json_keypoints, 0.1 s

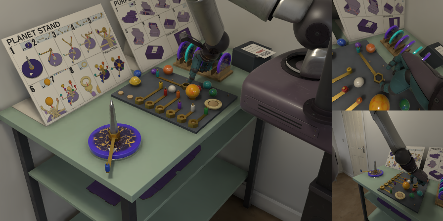R 544 -109 61, 25 21 -95, 63 -77 0, 25, tips 15 19 124, 15 75 126, 6 43 74, -10 40 66, -22 39 59. Base. Camera -308 833 764, 60 -57 -56, -69 -72 0
{"arm": {"points": [513.3, -133.8, 174.4, 529.3, -91.5, 60.9, 557.9, -126.6, 60.9], "thumb": [14.7, 18.8, 124.1], "index": [15.0, 74.6, 125.5], "middle": [6.4, 43.5, 73.9], "ring": [-9.8, 40.3, 66.1], "little": [-21.7, 39.5, 59.5]}, "base": [0.0, 0.0, 0.000]}

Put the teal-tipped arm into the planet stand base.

{"arm": {"points": [516.3, -130.2, 164.8, 532.3, -87.8, 51.4, 561.0, -123.0, 51.4], "thumb": [14.7, 18.3, 124.1], "index": [14.9, 75.0, 125.6], "middle": [6.4, 43.4, 73.3], "ring": [-9.8, 40.3, 66.2], "little": [-21.6, 39.5, 59.5]}, "base": [0.0, -0.1, 0.000]}
